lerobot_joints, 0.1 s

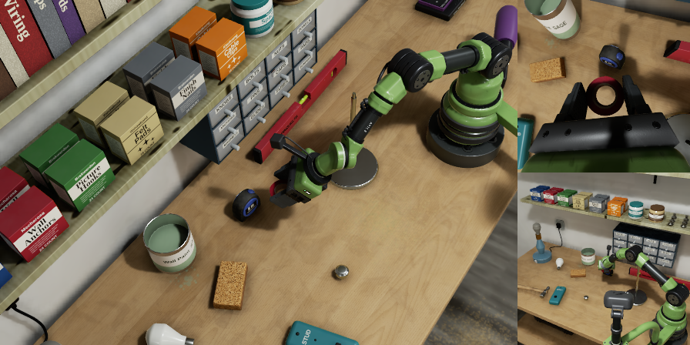R joints -4 61 73 116 -36 -66, 494 -58 132, 54 -46 -71, -65 -76 0, 56. Camera 857 602 1179, -26 -55 -79, -84 53 -9
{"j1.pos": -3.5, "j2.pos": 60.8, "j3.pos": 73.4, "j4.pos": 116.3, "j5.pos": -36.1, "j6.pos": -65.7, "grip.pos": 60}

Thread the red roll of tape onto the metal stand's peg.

{"j1.pos": -7.7, "j2.pos": 48.2, "j3.pos": 84.7, "j4.pos": 123.6, "j5.pos": -44.4, "j6.pos": -61.9, "grip.pos": 55}
